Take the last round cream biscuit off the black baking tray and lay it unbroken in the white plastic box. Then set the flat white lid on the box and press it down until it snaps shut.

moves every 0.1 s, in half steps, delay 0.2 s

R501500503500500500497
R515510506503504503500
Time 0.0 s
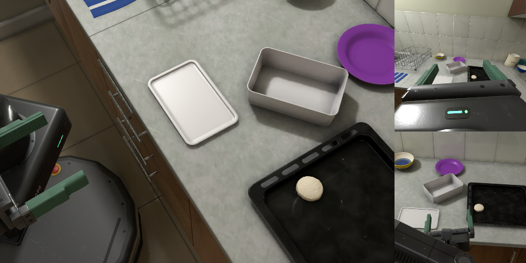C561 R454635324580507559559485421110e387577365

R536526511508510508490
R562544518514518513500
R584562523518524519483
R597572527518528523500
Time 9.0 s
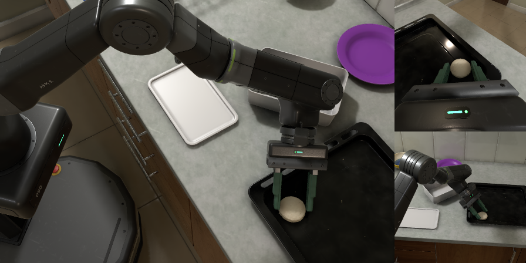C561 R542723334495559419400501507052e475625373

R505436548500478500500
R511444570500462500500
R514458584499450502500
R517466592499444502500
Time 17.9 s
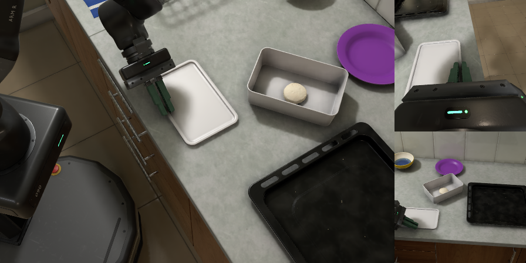C561 R478724390542559431414500448007e438598412

R507414494498498499500
R541430485498486499500
R577454474500472500500
R599478467501464498500
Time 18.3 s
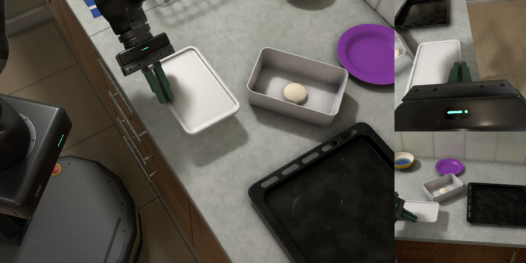C561 R479709390542559431415500447007e426589403

R606494465501462498500
R608502466499460497500
R610502467499458497500
R608502468500460500500
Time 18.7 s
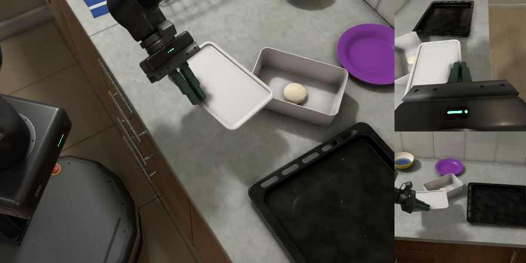C561 R499703384557559443430500429007e426586394

R600502469500462500500
R578502475501468498500
R555500483501478498500
R530500491500488500500
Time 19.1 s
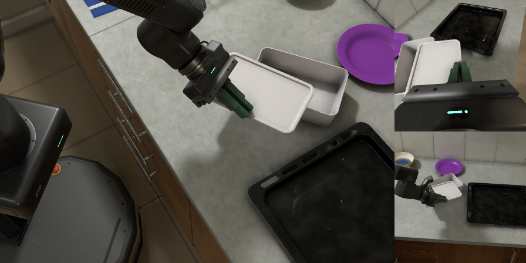C561 R523704377571559462454499411007e433588386

R512500497500494500500
R503498499
hold
hold
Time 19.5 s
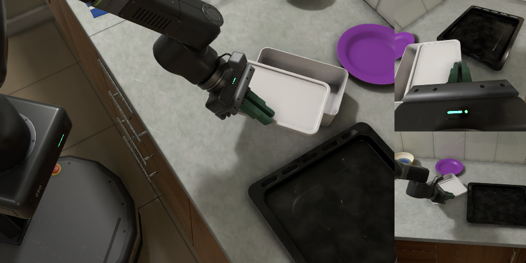C561 R531704374575559470464499407007e436590383

hold
hold
R497498501
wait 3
R515496520499500502500
R535494539498500504500
R549494552498500506500
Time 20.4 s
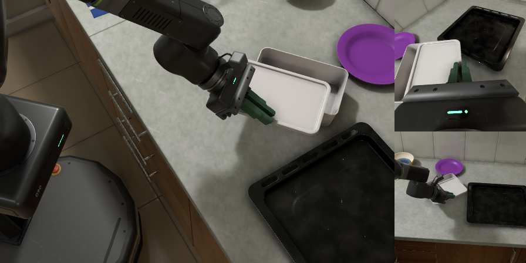C561 R531704375575559471464499407007e437590383

R553494553497500507500
R546500546498500506500
R531510535498500504500
R514512517
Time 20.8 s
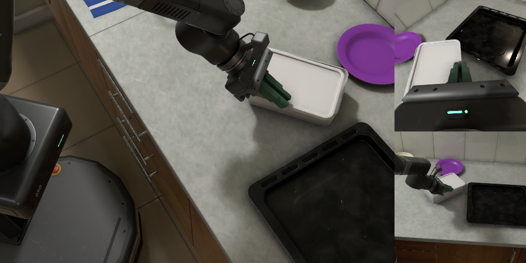C561 R541703385573561469464496407007e442593387

R503510503
R498510499500498500500
R496508498
R493504497
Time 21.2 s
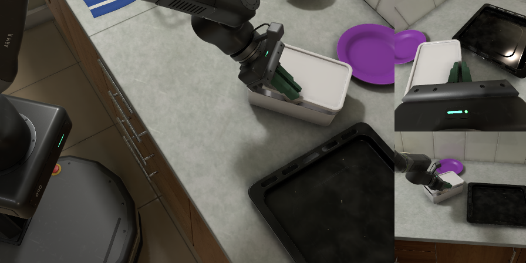C561 R546706390571562468464494407007e446597389

R491500496
R489498495
R487500494
R491504496502500496500
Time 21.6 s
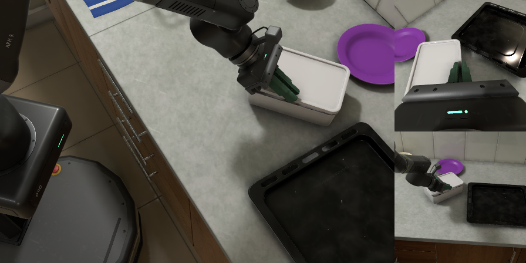C561 R545707390572562469465494407007e447597389

R496508498504500495500
R498508499505500493500
R498506499505500493500
R496506498503500493500
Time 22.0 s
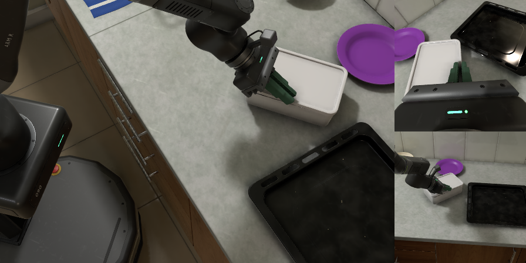C561 R544709389573562469464496407007e446597389

R496506498502500494500
R498504499502500496500
R498502499
hold
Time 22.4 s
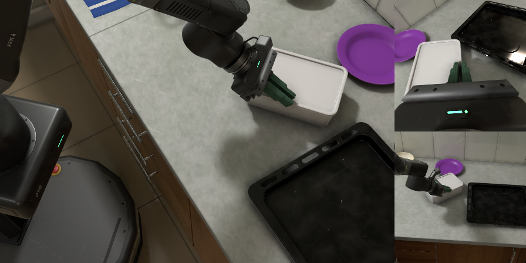C561 R544710389576559471464500407007e447598391

hold
hold
R499498497500500500513
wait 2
R496498498
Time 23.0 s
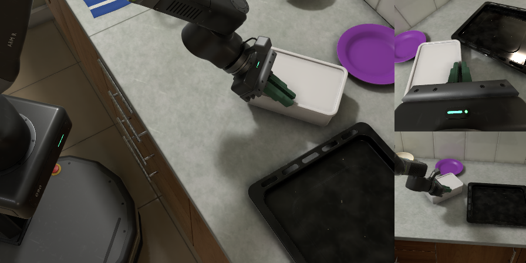C561 R544710389576558471464500407007e448598391

hold
hold
R498498499
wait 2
R497486501
R499476506
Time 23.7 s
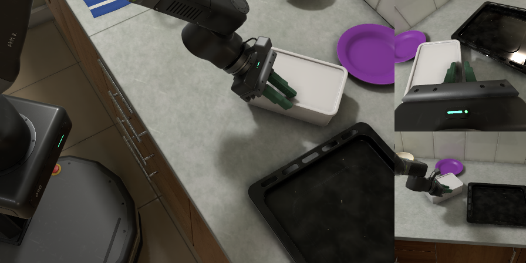C561 R544710389576558471464500407020e448598391

R509476526
R519486547
R522500560
R521508557
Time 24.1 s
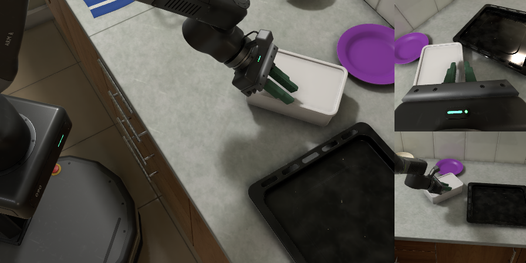C561 R545707391576558471464501407020e446597391

R512516538
R504518517
R500516504
R500514500
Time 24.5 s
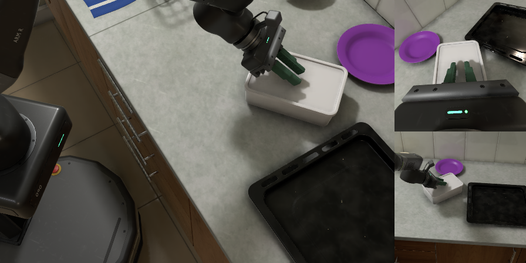C561 R550709403576558471464500407020e450601397

R496516498
R496520498
R497526497
R499528497
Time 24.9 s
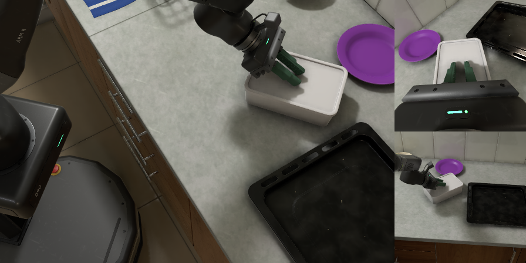C561 R550711404577557471464501407020e451602398

R497530497
hold
hold
hold
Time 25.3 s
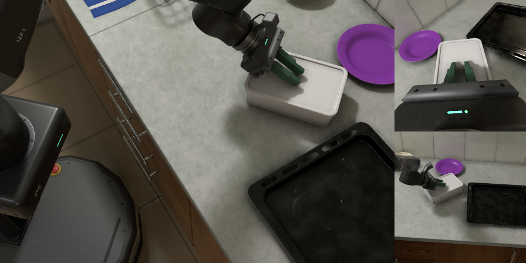C561 R550711404578556471464501407020e452603399

R497510497
R497488497503502508524
R500458496
R493426495502500501540
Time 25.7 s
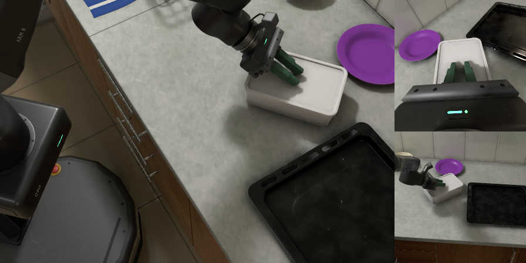C561 R549711404577557471464500407020e451603399

R471416492502498501540
R450418489502500501540
R436428487500500500536
R431438488500500500540
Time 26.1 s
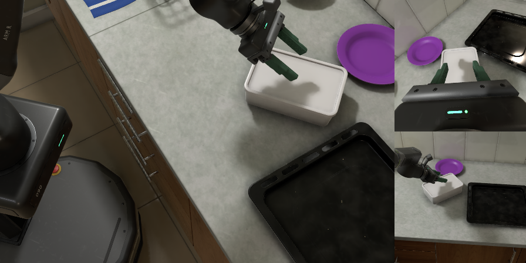C561 R546696403576559471464501407060e443595394

R442452488500500500540
R456466490500500500523
R476484496
R492494499
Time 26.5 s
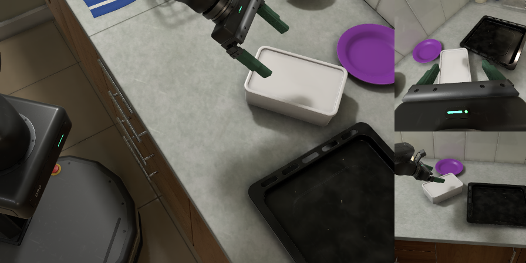C561 R533684400576558471464501407110e426586389

hold
hold
hold
hold
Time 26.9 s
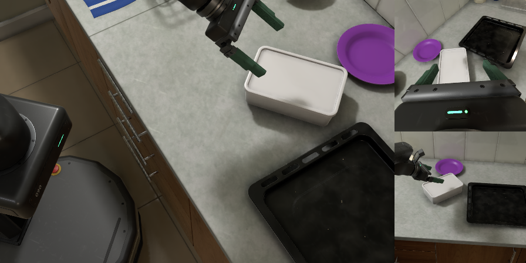C561 R531682400576558471464501407110e423584388

hold
hold
hold
hold
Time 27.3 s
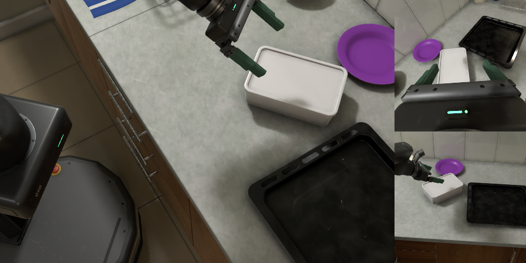C561 R531682400576558471464501407110e423584388

hold
hold
hold
hold
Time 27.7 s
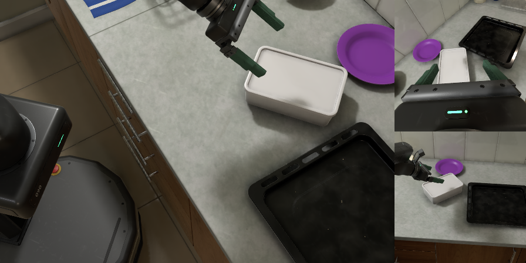C561 R531682400576558471464501407110e423584388

done
